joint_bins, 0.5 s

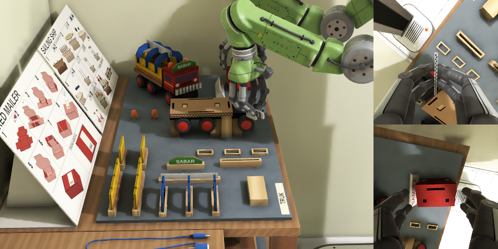R joints 17 -18 54 80 70 -159 -139, 432 -306 98, 0 0 -100, -98 -20 0, 106, tips 18 -61 146, 18 61 146, -18 61 146, -18 -60 146. L joints -16 -18 71 59 110 165 -19, 438 77 120, -12 -4 -99, 77 62 -12, 0, tips 18 7 146, 18 -8 146, -18 -8 146, -18 8 146. Torso joints 752. Base. Camera 577 1554 833, 2 -89 -46, -100 -1 -3

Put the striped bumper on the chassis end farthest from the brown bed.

128 128 128 128 128 128 128 214 128 128 128 128 128 128 128 128 128 128 128 128 106 130 157 88 132 127 81 0 128 128 128 128 128 128 128 128 128 128 128 128 128 128 128 128
